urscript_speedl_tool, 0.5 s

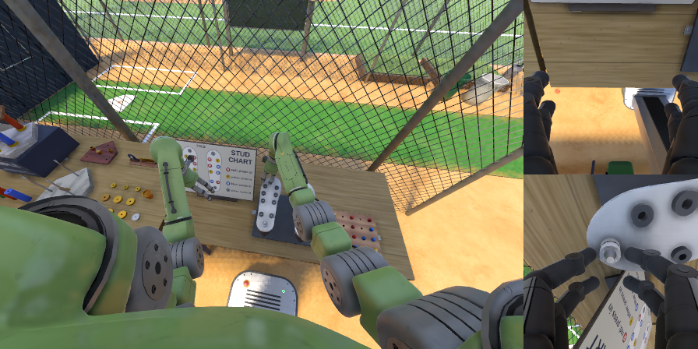R 38 725 482, -12 99 5, -40 0 -92, 28, tips 19 -22 146, 18 22 146, -18 22 146, -18 -22 146. L -281 636 348, 0 100 0, 98 0 -18, 126, tips 18 74 147, 18 -74 147, -18 -74 147, -18 74 147. Base. Camera 921, 0 83 56, 100 0 0

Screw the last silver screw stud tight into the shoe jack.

speedl(in_tool([0.017, 0.030, -0.001, -0.32, -0.01, -2.23]), a=5) # right
rq_move(197) # right
set_thumb([0.000, 0.000, 0.000]) # right
set_index([0.000, 0.000, 0.000]) # right
set_middle([0.000, 0.000, 0.000]) # right
set_ring([0.000, 0.000, 0.000]) # right
speedl(in_tool([0.000, 0.000, 0.000, 0.00, 0.00, 0.00]), a=5) # left
rq_move(0) # left
set_thumb([0.000, 0.000, 0.000]) # left
set_index([0.000, 0.000, 0.000]) # left
set_middle([0.000, 0.000, 0.000]) # left
set_ring([0.000, 0.000, 0.000]) # left
set_base([0.000, 0.000, 0.000])
